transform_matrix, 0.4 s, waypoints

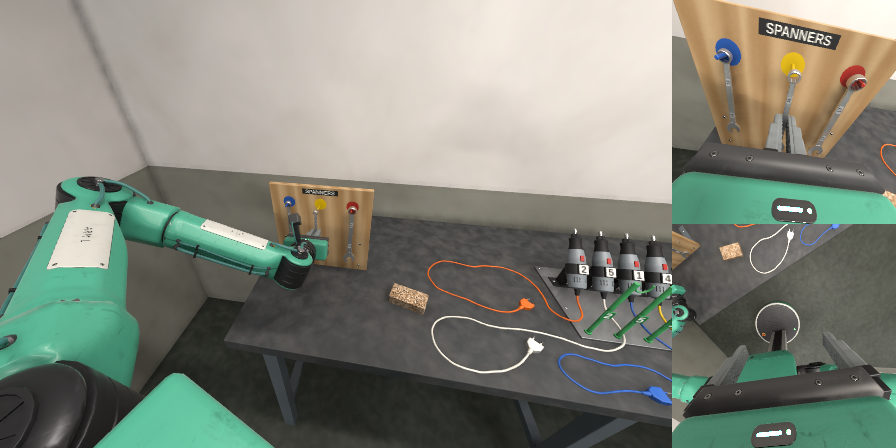R 396 -152 656, 0 0 -100, 0 -100 0, 110. L 620 385 207, 91 32 -27, 34 -94 0, 7. Base. Head 29 35. Camera 132 44 658, 72 40 -58, 48 -87 0
right matrix: 1.000 -0.001 -0.004 0.396 -0.001 -1.000 -0.002 -0.152 -0.004 0.002 -1.000 0.656; gripper: 0.110
left matrix: 0.255 0.336 0.907 0.620 0.087 -0.942 0.325 0.385 0.963 -0.004 -0.269 0.207; gripper: 0.007
base: 0.000 0.000 0.000
head: 0.506 0.610

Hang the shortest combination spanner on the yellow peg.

right matrix: 1.000 -0.001 -0.003 0.396 -0.001 -1.000 -0.002 -0.152 -0.003 0.002 -1.000 0.656
left matrix: 0.368 0.330 0.869 0.624 0.125 -0.944 0.305 0.386 0.921 -0.003 -0.388 0.205; gripper: 0.000
head: 0.504 0.608
